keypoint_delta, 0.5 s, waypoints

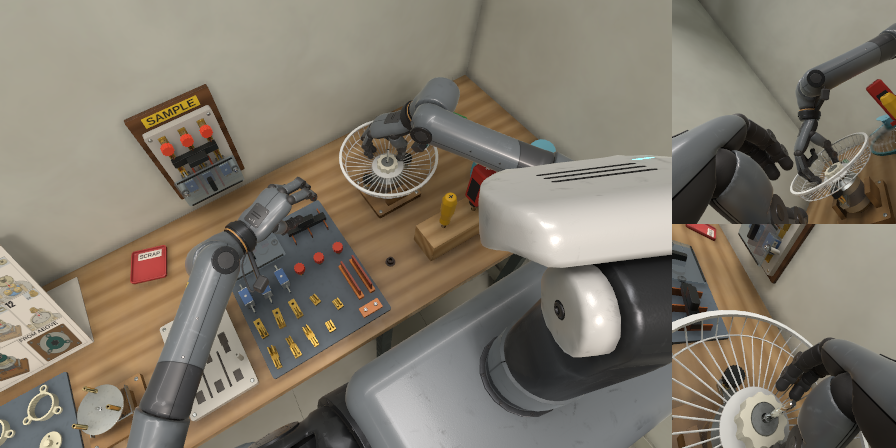R 47 803 647, 0 100 0, -91 0 42, 51, tips 8 11 123, 26 79 125, 6 79 125, -13 40 66. L -130 709 449, 43 73 52, -47 68 -56, 40, tips 17 -18 124, 26 -75 125, 6 -75 124, -13 -40 67. Base. Camera 928, -8 87 50, 100 9 0

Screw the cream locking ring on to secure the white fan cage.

R507500483501499523497499477t510504501i500500500m500501500r500501500 L500499498498503498502497502t500500500i500500500m500500500r500500500 B500500502
